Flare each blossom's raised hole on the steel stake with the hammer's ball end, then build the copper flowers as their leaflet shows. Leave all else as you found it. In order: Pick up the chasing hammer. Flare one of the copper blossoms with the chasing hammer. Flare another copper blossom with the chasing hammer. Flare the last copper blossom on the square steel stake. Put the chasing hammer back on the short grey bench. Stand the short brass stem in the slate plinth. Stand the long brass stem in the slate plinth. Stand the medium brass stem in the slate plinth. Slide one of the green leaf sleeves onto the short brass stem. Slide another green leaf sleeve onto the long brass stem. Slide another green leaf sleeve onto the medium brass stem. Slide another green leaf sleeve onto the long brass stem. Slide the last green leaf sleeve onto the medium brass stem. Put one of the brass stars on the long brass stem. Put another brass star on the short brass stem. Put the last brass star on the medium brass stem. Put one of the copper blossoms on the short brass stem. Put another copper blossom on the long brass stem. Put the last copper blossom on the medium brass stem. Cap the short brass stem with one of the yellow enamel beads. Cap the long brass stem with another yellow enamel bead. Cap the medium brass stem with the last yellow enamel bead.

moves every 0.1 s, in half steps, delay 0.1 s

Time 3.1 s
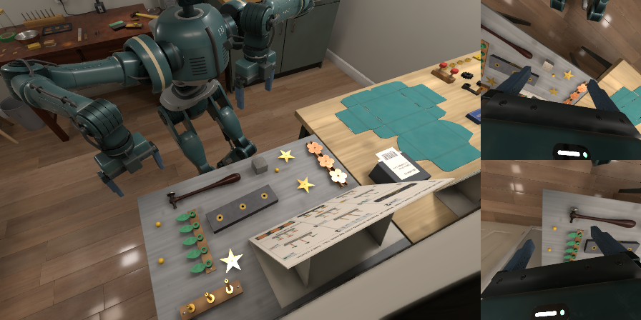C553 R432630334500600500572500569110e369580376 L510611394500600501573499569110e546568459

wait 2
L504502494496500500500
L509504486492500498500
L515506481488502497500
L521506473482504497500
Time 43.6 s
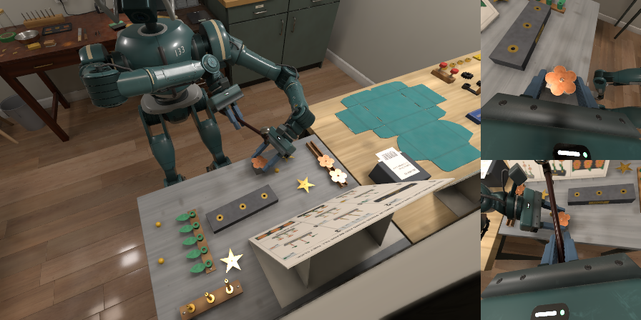C553 R500637391548568444424499435013e415589375 L512665372431560458449501586055e548643469

R479620525529500523500
R511426488483500483500
R525336469462500466500
R523362473465500470500
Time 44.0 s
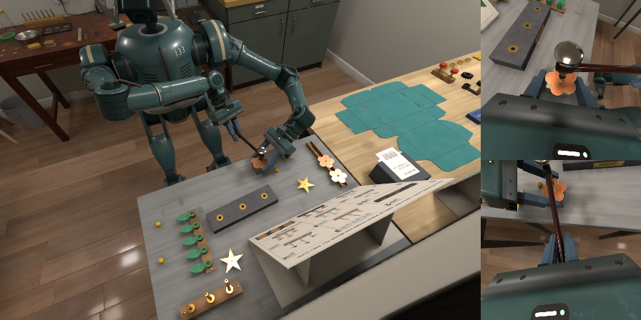C553 R498647393542576451424500434013e415588375 L512665372431560458449500586055e548643469

R494550508512500511500e506522496
R466712540550500544500e527606483
R481618525527500523500
R511426488483500485500
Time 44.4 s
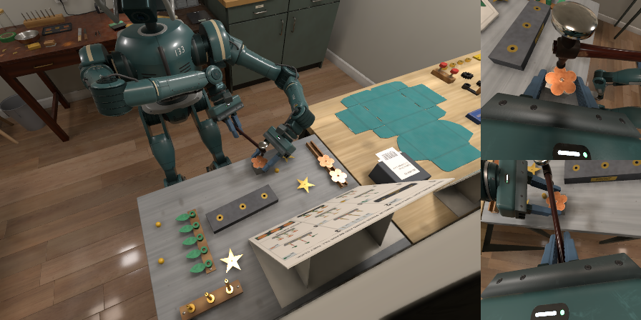C553 R495662395533585460424499435013e417597374 L512665372431559459449500586055e548643469

R525336469462500466500
R523362473465500470500
R494548508512500511500e506522496
R464712540552500544500e525608481
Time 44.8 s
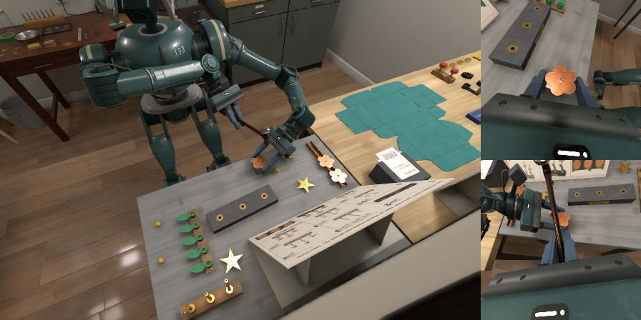C553 R500637391548568445424500435013e415588375 L512665372431559459449500586055e548643469

R481618523527500523500e513560489
R511426488483500483500e492462506
R525336471462500466500e479412515
R523362473465500470500e483428517
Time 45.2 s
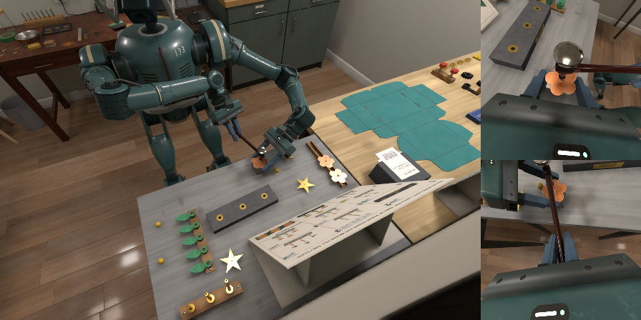C553 R498647393542576451424500435013e415587375 L512665372431560459448500586055e548643469

R494548508512500511500e508526496
R464712540552500544500e525612479
R481620523527500523500e514560491
R508438490485500487500e494464506
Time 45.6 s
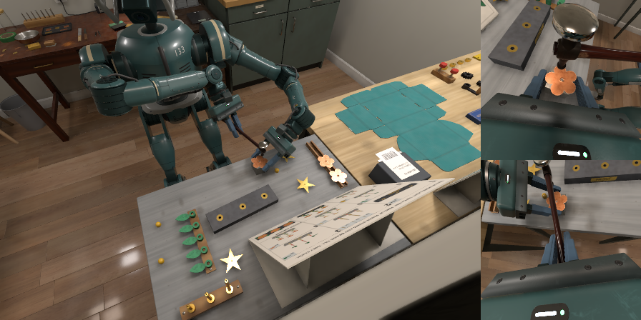C553 R496658395536584458424500435013e417596374 L512665372431560459449500586055e548643469

R509400484481500483500e484446505
R494446490494500494500
R474466489506500504500
R455460484510500508500
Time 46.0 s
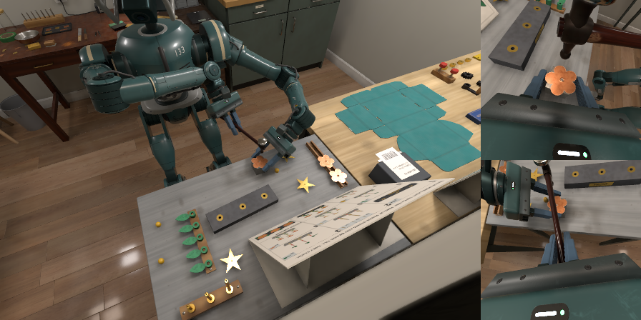C553 R496647393541578453424500435013e414589374 L512665372431559459449500586055e548644469

R443464479512498511500
R441474479512498509500
R455490484506500506500
R474504491502500504500
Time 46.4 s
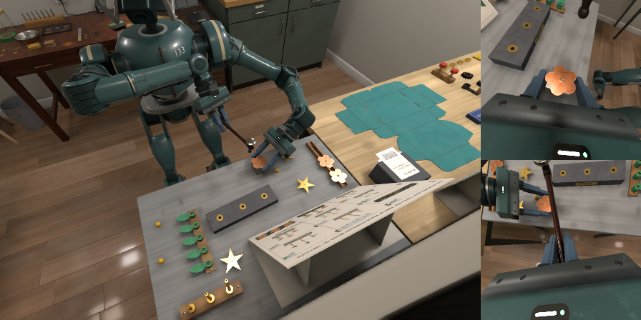C553 R484639388536585461425501434013e401586368 L512665372431559459449500586055e548643469

hold
R498502500
R500500500
hold
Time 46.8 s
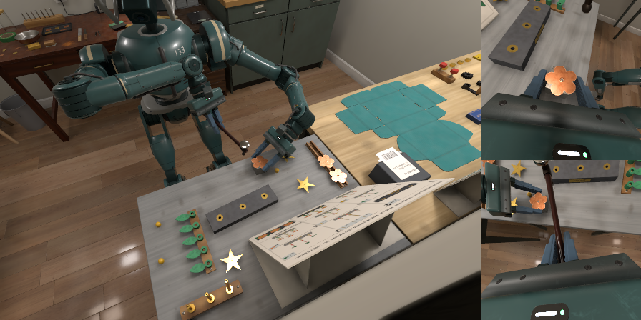C553 R481640388534585461425500434013e400587368 L512665372431559459449500586055e548643469

hold
hold
hold
R502500498
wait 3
L502498498
L502490500
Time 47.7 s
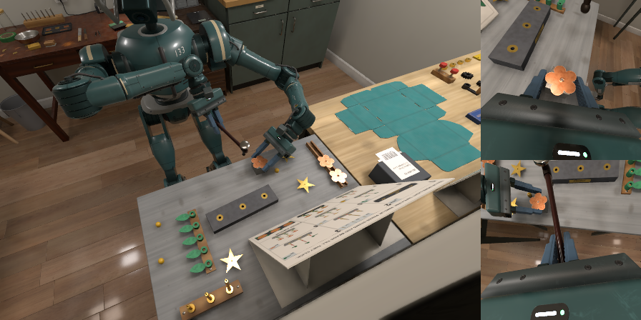C553 R482640387534585461425500434013e400587368 L512665372431559459449500586055e548643469

L512472505500496498500
L528458509500490498500
L561466521504470496500
L591484532506450494500
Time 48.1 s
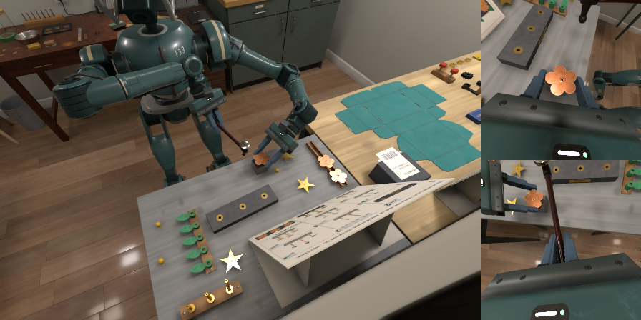C553 R482640387534586461425500434013e400587368 L517659373435561455443500582055e551639474

L606498537504438494500
L608508537502436494500
L606512535500436496500
L606518537496434500500
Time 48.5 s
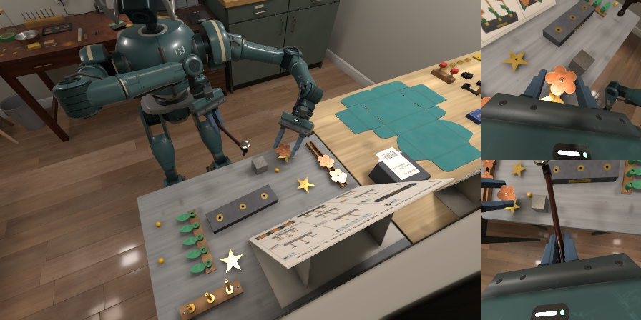C553 R482640387534586461425500434013e400587368 L540659381465565433412501547055e553628495

L606524537492434502500
L602528537488438501500
L583534532490454500500
L561540525492472500500
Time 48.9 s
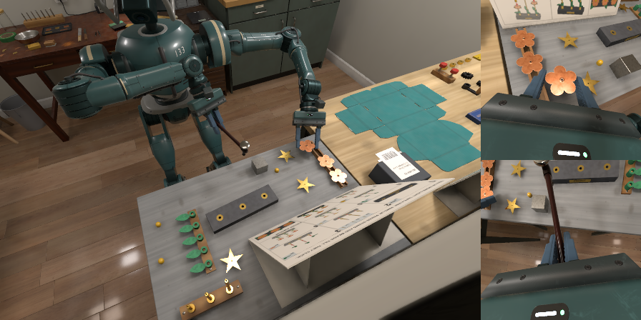C553 R482640387534586461425500434013e400587368 L563665389500561420400502502055e552616506

L535536514496486500500
L512526505
L502516500
L500512500500500500515
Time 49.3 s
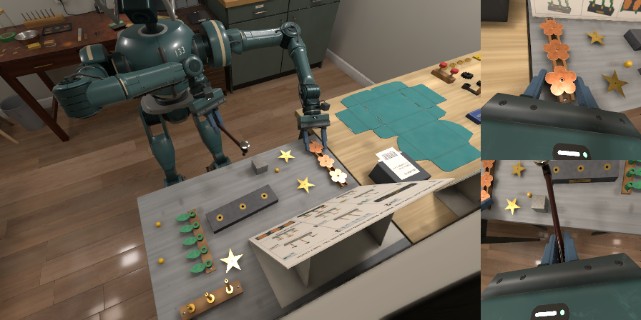C553 R482640387534586461425500434013e400587368 L569671391507558419400502493055e552616506

hold
R502500500
hold
hold
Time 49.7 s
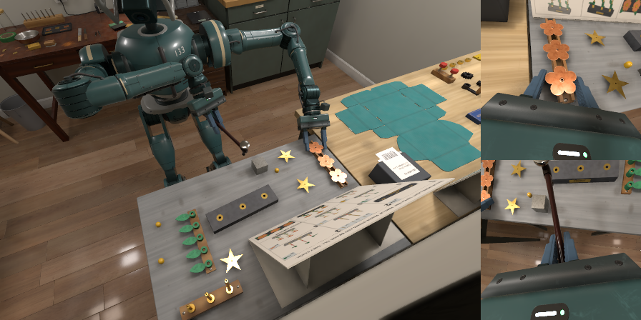C553 R482640388534585461425500434013e400587368 L569671391507558419400501492055e552617506

L500508498502500500500
hold
hold
L494508500
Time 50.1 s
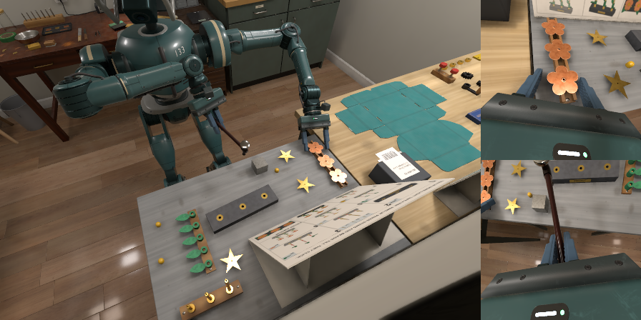C553 R482640388534585461425500434013e400587368 L570672392507558419400501492070e552617506

L494506504
L494502510
L495492520
L497480522502502500506
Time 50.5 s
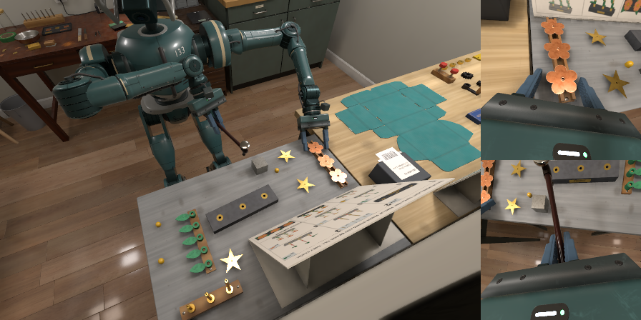C553 R482640387534586461425500434013e400587368 L569672393507558419400501492070e551614508

L510458492502502500500
L524446457504502502500
L527460437
L523480435502500502500
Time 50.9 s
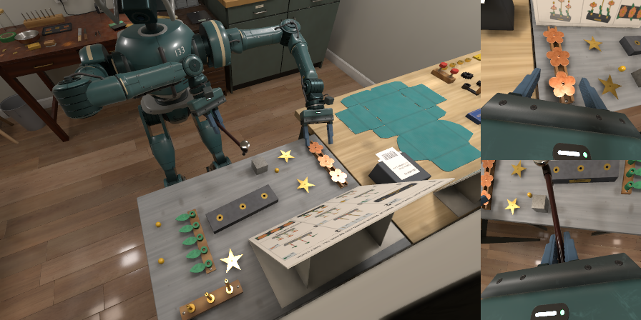C553 R482640388534585461425500434013e400587368 L572663389506560420400500493076e552620503

L516496453e506544452
L509504472
L505506488
hold
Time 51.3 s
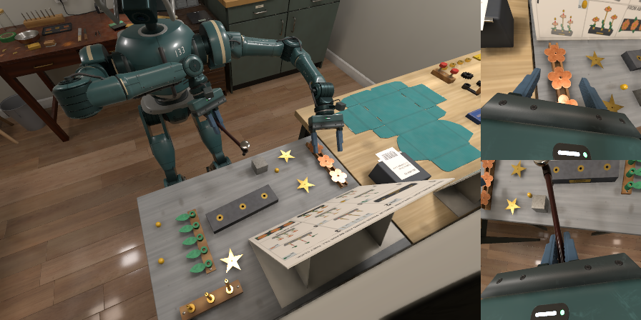C553 R482640388534585461425500434013e400587368 L575662379505560420400500493076e553627496

hold
hold
L500508496500498500494
L501518488
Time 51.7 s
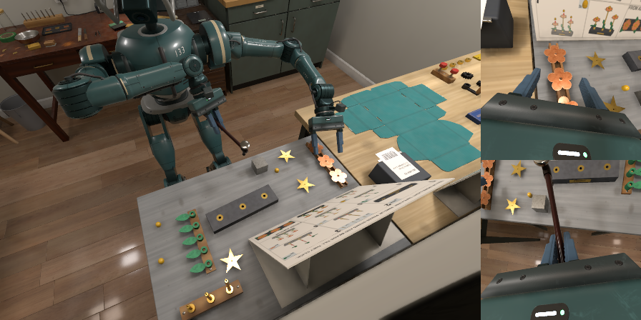C553 R482640388534585461425500434013e400587368 L575663379506560420400500493071e553627496

L499532480
L499540476
L501534482500498500500
L500520490
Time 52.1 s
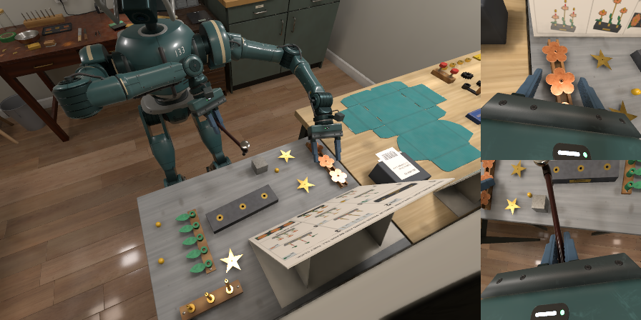C553 R482640387534586461425500434013e400587368 L575670375506560420400500492070e553632491

L500510496
L500506498500500500475
L500504498
hold
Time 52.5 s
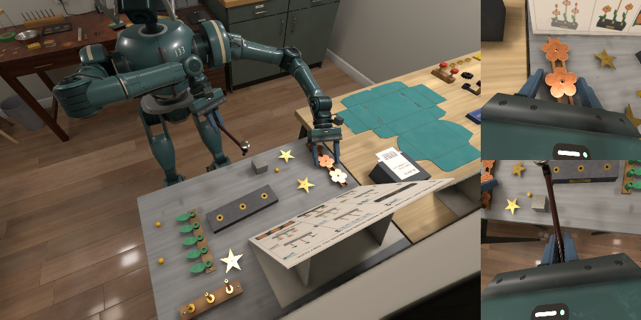C553 R482640388534586461425500434013e400587368 L575672374507560420400500492057e552633490

hold
L500498500
L500494500
L498484500500502500500
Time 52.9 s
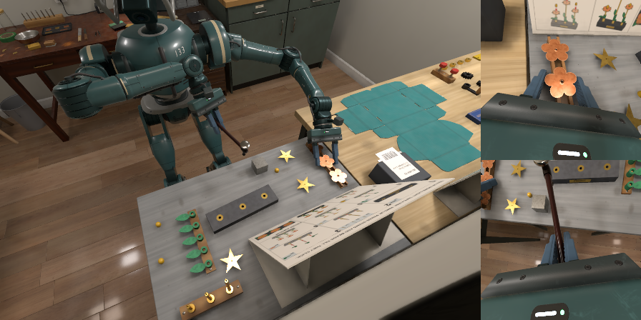C553 R482640388534586461425500434013e400587368 L575672374507560420400500492055e552633490

L484464501502508500500
L464448502504520498500
L436450503508542498500
L410460506512562499500
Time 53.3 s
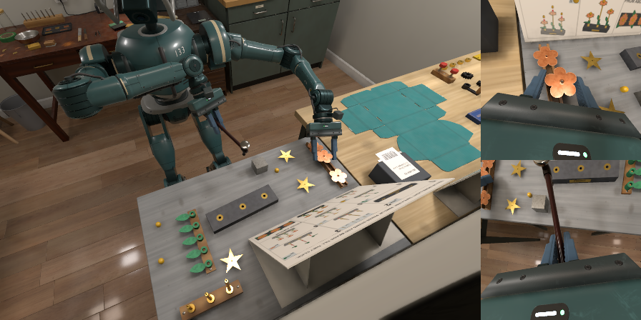C553 R482640388534585461425500434013e400587368 L567662374494563423400501509055e553631490

L398472507508570498500
L393478509504574500500
L391486511500574504500
L393492511498572506500
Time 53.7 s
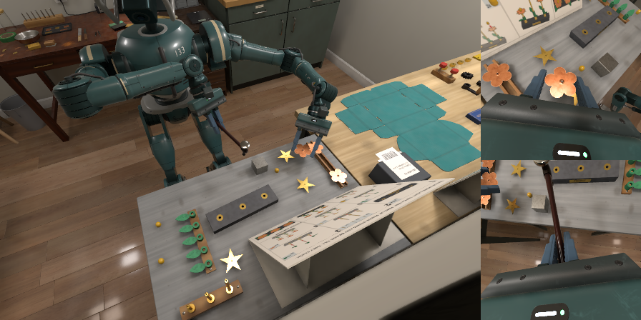C553 R482640388534585461425500434013e400587368 L544657377455565439419500559055e553633483

L401500509494564508500
L416510508494552508500
L444516505496532504500
L472518503498514502500
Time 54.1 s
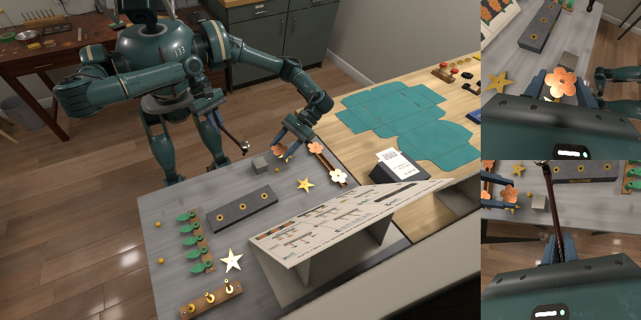C553 R482640388534586461425500434013e400587368 L528658378433561457446500584055e551638475

L488514501
hold
hold
hold
L488502493498500500500
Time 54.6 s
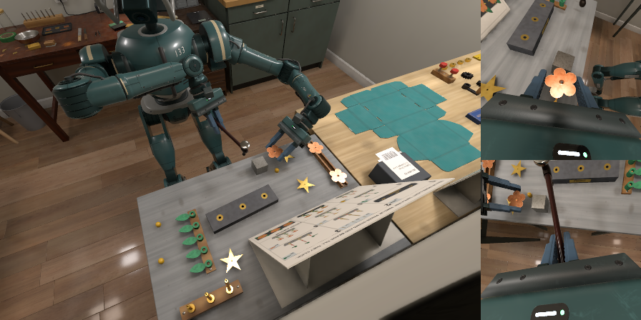C553 R482640388534586461425500434013e400587368 L525660379431560459449500586055e551639474

L473504487496500498500
R506494504 L453506476490500496500
R518496509 L439508467486498495500
R535516520 L447514472488500495500
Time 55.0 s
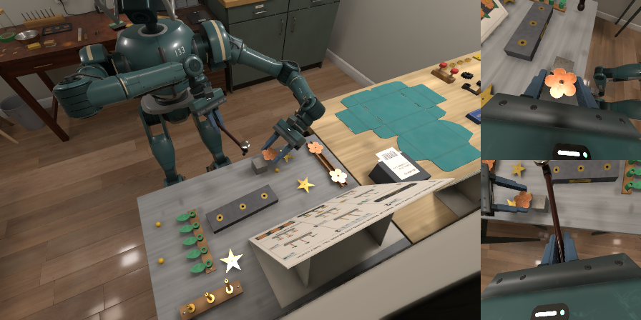C553 R483639388534585461425500434013e402587369 L518661375433559456449505586055e549642472

R549542526500502498500 L467518482494500498500
R553558526 L486518491
R545562524 L496512498
R529546515 L500506500
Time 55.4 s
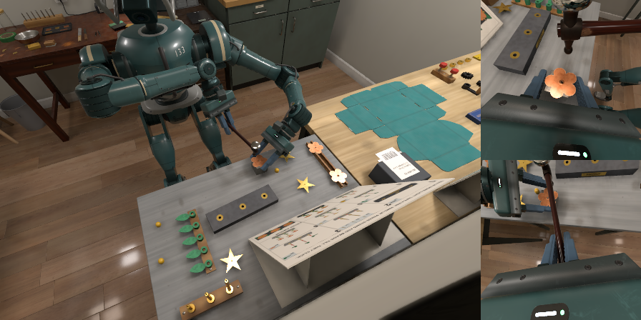C553 R493649393534586461424500435013e414593373 L511665371433558454449509585055e548644471

R514526507
R504512502
R502506500
R500502500
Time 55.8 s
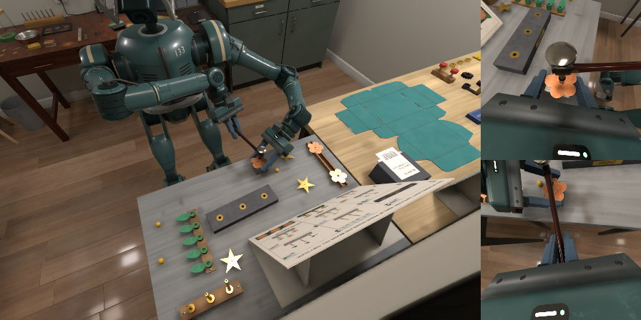C553 R496655395534585461424500435013e416595374 L511665371434558453449510585055e548644471

R500500500
R500500500
hold
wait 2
R513442487483500487500
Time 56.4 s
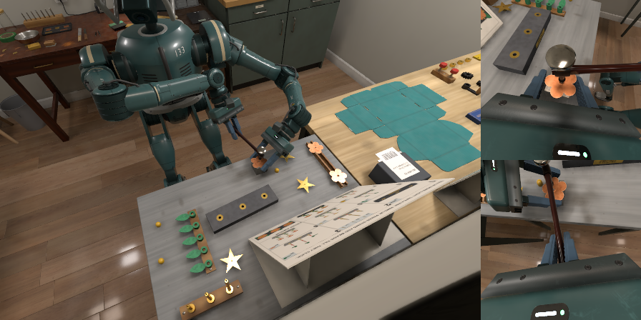C553 R496655395534585461424500434013e416595374 L511665371434558453449510585055e548644471

R523384473467500472500e489428518 L500502500
R523370473465500470500
R515412483477500481500
R485582513519502517500
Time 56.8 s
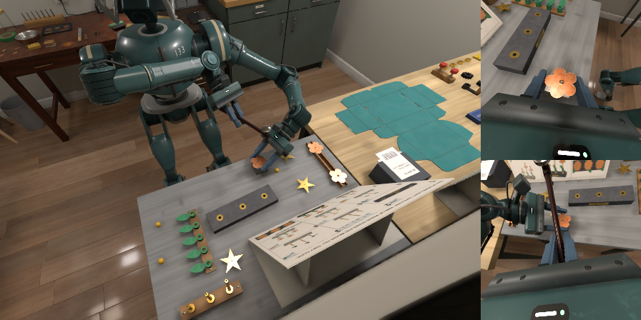C553 R500633390548569445425500434013e414584376 L511665371434559454449510585055e548644471

R460724542554502547500
R479620525529500523500
R513426489483498483500
R527334469462500466500e481408519
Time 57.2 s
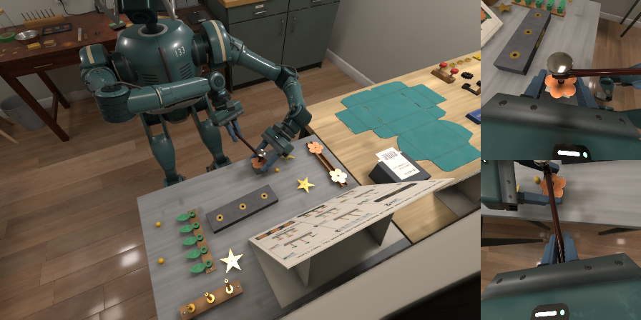C553 R496654394536583458424500435013e417596374 L511665371433558453449510585055e548644471

R523362473465500470500
R492550508510500510500
R464712540550500544500
R481618523529500523500 L500502498500500500500
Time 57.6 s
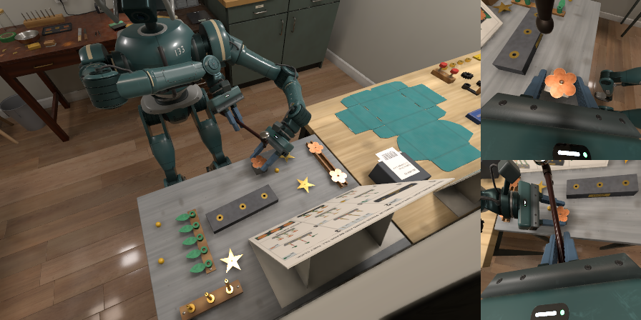C553 R496656394535584459424500435013e417595374 L511665371433558453449510585055e548644471

R513428489483500485500e490454508
R525334471462500466500e479406519 L500502502
R523360475465500470500
R492548506512500511500
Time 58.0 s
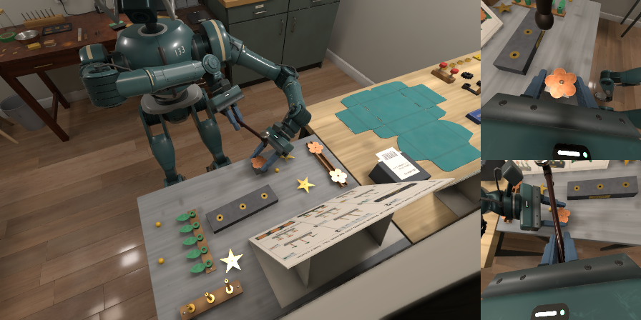C553 R500633390548568445424500435013e414583377 L511665371433558453449510585055e548644471

R464712538552500544500
R481620523529500523500
R512428491483500485500e492452510
R525336471460500466500
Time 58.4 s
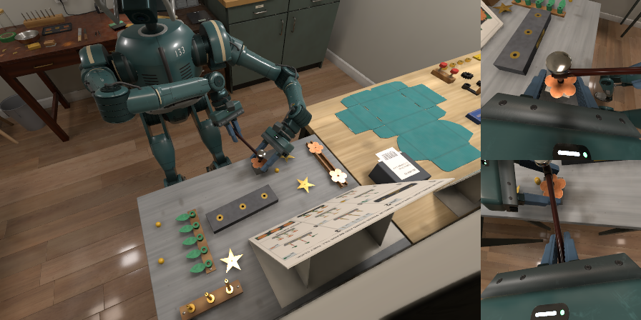C553 R497650393539581455424500435013e416591375 L511665371433558453449510585055e548644471

R523362473465500470500
R494550508512500511500
R464712540552500544500
R479618523529500523500
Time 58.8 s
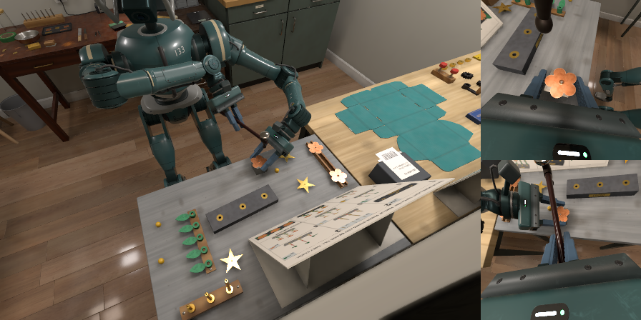C553 R497649393539580454424500435013e415587376 L511665372433558453449510585055e548644471

R511426488483500485500e490454508
R527334471460500466500e481406519
R525362475465500470500e483428519
R492550506512500511500e506526494
